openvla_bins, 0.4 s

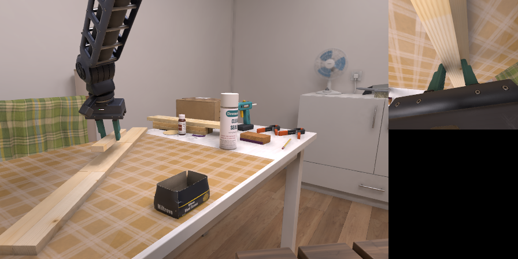R -263 20 817, 1 84 54, -100 0 1, 34. Camera 274, 0 -98 -21

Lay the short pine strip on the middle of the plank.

125 140 131 128 128 128 0
